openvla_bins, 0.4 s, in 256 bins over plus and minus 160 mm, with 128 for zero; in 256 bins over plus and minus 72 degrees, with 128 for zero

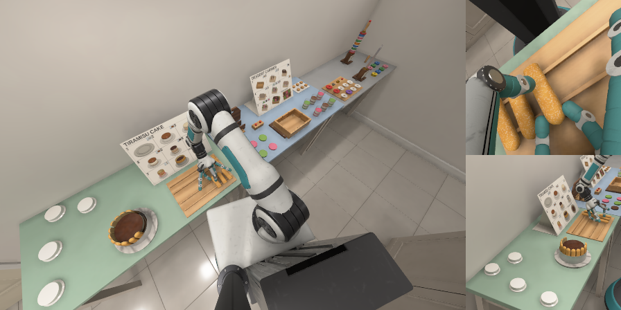R -112 135 913, 38 85 36, -45 -18 88, 44, tips 0 -28 145, 100 -33 140, 19 25 146, -19 24 145, -101 -33 139. Base. Camera 888, 0 -54 -84

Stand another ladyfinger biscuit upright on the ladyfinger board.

99 129 107 149 106 128 62 128 129 128 128 128 127 127 126 127 128 128 128 128 128 128 128 128 128
